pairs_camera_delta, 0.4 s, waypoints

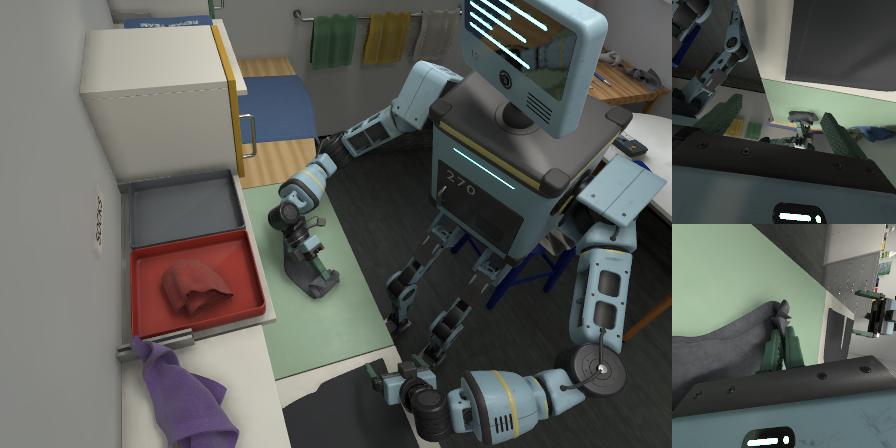R -35 151 1164, 54 83 14, 52 -20 -83, 6. L 135 338 967, -23 -12 97, -97 10 -22, 110. Base. Camera 1012, 10 -65 -75

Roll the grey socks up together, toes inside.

R: position x=-4 y=+0 z=+4 rotation rx=-2.6 ry=+1.6 rz=-1.7 grip=-1 | L: position x=+0 y=+0 z=+0 | base forward=+0 left=+0 turn_left=+0.0
